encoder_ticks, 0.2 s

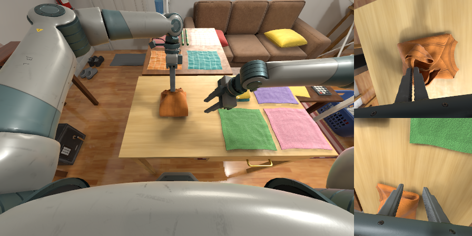R joints 95 53 -105 134 71 -59 -4, 505 -156 861, 25 33 -91, -97 4 -25, 50. L joints 98 14 -101 81 115 -90 -26, 585 21 904, -31 1 -95, 95 -1 -31, 6. Torso joints 629. Base. Head 0 57. Camera 125 -1 1340, 54 0 -84, 0 -100 0
3129,2651,852,3574,2853,1381,2002,50,3160,2206,894,2964,3356,1027,1749,6,629,0,0,2048,2049,2700

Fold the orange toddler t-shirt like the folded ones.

3129,2651,852,3574,2854,1382,2002,50,3140,2175,887,2865,3360,1003,1684,7,629,0,0,2048,2049,2699
